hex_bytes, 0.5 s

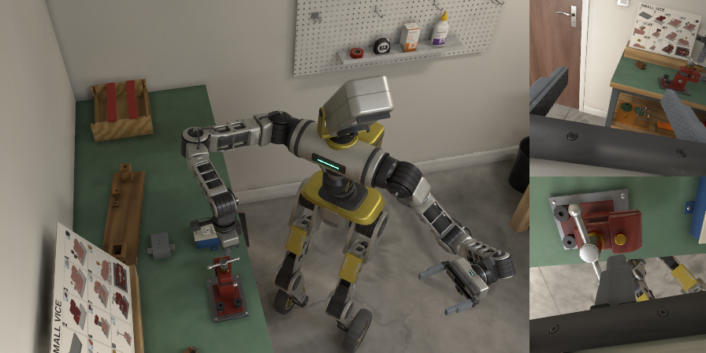R -110 1322 985, 0 100 0, -35 0 94, 0. L 458 1246 793, -93 7 -37, -37 4 93, 110. Base. Camera 1497, 0 71 70, 100 0 0

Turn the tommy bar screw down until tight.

78074F891800800800FFF800800800800800800000800800800
